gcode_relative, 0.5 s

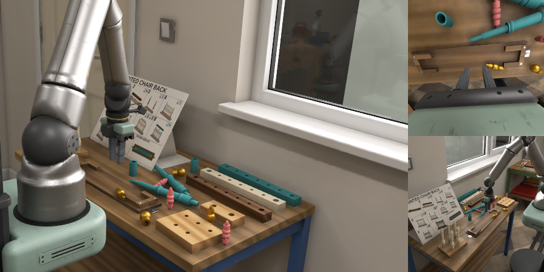R 388 249 110, 0 0 -100, 0 -100 0, 30. Base. Camera -441 -921 657, 68 66 -31, 71 -70 7

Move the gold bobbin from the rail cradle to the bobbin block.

G91 G1 X-10.7 Y-19.0 Z-4.9 A2.8 B4.6 C-21.9 S36.6
